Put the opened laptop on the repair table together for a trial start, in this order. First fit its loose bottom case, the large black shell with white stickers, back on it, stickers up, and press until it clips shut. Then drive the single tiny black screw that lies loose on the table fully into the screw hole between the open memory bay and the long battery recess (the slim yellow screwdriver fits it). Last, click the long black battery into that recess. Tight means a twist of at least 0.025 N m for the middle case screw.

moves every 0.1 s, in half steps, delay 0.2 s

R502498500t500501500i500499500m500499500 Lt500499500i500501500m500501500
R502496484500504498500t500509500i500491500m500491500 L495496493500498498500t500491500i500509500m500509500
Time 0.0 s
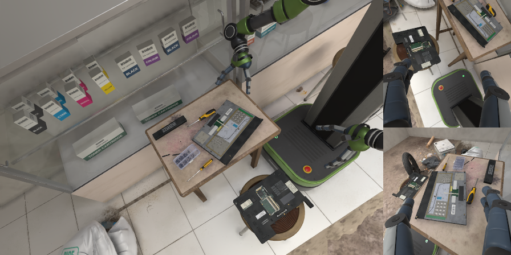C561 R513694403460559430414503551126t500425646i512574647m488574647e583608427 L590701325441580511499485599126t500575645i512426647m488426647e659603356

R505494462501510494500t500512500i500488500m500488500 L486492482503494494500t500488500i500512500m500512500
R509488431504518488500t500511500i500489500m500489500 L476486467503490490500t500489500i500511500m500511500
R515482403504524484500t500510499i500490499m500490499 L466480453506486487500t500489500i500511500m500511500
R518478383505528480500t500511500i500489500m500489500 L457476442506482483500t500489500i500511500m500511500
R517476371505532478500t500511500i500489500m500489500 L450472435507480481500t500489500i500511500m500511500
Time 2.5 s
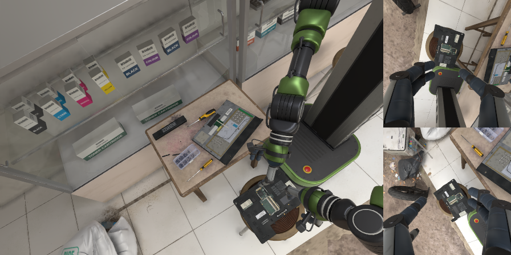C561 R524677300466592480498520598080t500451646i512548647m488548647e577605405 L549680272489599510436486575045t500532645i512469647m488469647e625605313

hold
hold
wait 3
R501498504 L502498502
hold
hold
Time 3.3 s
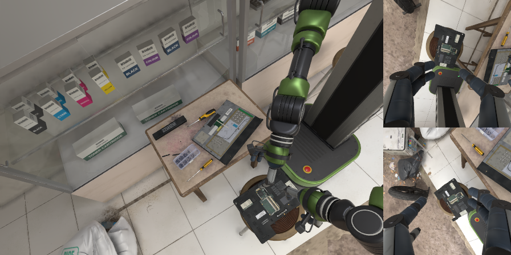C561 R524677299466592480499520598080t500451646i512548647m488548647e576605403 L549680271490599510435486575045t500532645i512469647m488469647e625604313

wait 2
R500502502 L502502502
R500510502e500510498 L502510502e498510498
R500518502e500520498 L502518502e498520498
R502528502e500532500 L500528502e498532500
R502536502e500540500 L500536502e498540500
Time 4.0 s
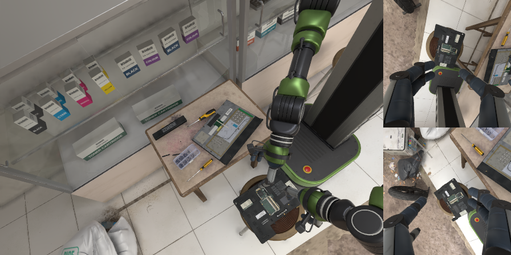C561 R524678299466592480499520598080t500451646i512548647m488548647e576605403 L549681271490599510435486575045t500532645i512469647m488469647e625605313

R502546502e500548500 L499544504e498548498
R502554502e498552498 L502552502e498552498
R500562502e499554496 L502560502e496554497
R500566502e497554494 L502566502e495554495
R500562502e499554496 L500562502e497554496
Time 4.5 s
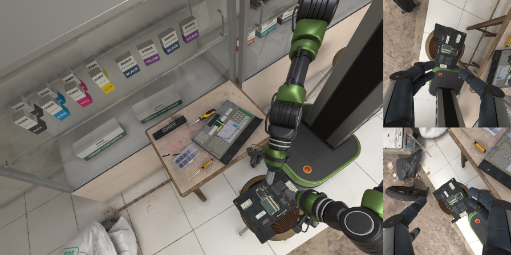C561 R524686299466592480499520598080t500451646i512548647m488548647e576613404 L549689272490599510435486575045t500532645i512469647m488469647e625613313

R502556502e500554498 L500556502e496554497
R502550502e500554500 L500552502e498554498
R502550502e500554500 L502552502e498554498
R502552502e500554498 L502554502e498554498
R502556502e498554498 L502556502e498554498
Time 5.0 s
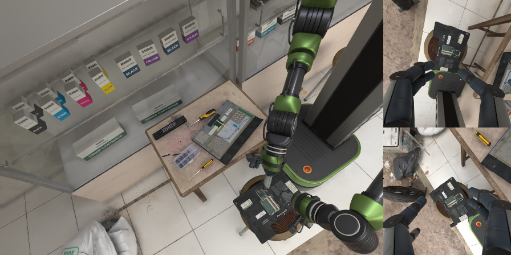C561 R524700299466592480499520598080t500451646i512548647m488548647e576627403 L549703272490599510435486575045t500532645i512469647m488469647e624626312

R500554502e498554498 L502554502e498554498
R500552502e500554498 L500550502e498554498
R500552502e498554498 L500552502e498554498
R502552502e500554498 L502552502e498554498
R502552502e500554498 L502552502e498554498
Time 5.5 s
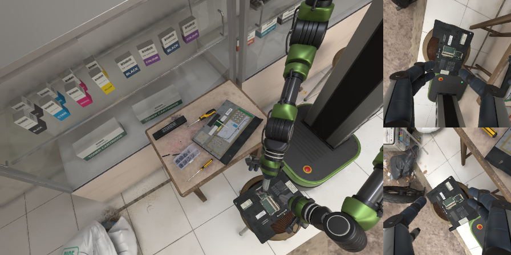C561 R524710299466592480499520598080t500451646i512548647m488548647e576636403 L549713272490599510435486575045t500532645i512469647m488469647e624635312

R502550500e500554498 L502550502e498554498
R502554500e498554498 L500554502e498554498
R500554502e500554498 L500554502e498554498
R500552502e500554498 L500552502e498554498
R500550502e500554500 L502550502e498554498
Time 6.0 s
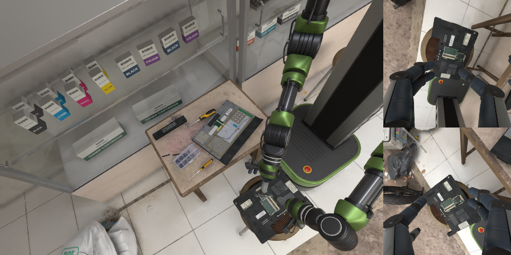C561 R524722299466592480499520598080t500451646i512548647m488548647e576649403 L549725272490599510435486575045t500532645i512469647m488469647e624649312

R502552502e500554498 L502552502e498554498
R502552502e500554498 L502552500e498554498
R502554502e500554498 L500554500e498554498
R500552502e500554498 L500552500e498554498
R500554502e500554498 L500552502e498554498
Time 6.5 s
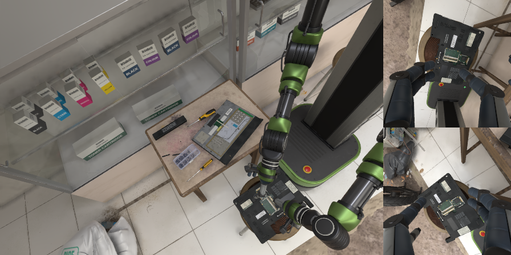C561 R524732299466592480499520598080t500451646i512548647m488548647e576658403 L549735272490599510435486575045t500532645i512469647m488469647e624658313

R500554502e500554498 L502552502e498554498
R502552500e500554498 L502552502e498554500
R502550500e500554498 L502552502e498554500
R502552500e500554498 L500552502e498554498
R500554502e500554498 L500552502e498554498
